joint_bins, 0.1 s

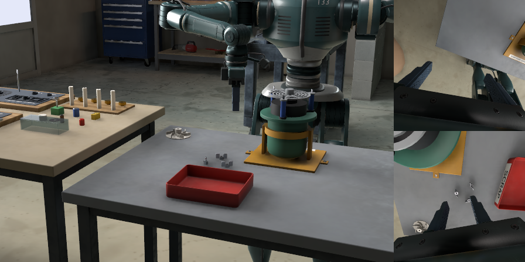R joints 92 40 -98 99 -89 83 -42, 469 -168 185, 0 0 -100, 98 20 0, 46. L joints 18 110 -8 128 112 -87 33, 299 373 310, 0 0 -100, 0 -100 0, 110. Torso joints 427. Base. Camera 2080 114 599, -93 -23 -29, -24 97 0

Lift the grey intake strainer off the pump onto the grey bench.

132 121 132 132 133 133 138 106 128 128 128 128 128 128 128 255 128 128 128 128
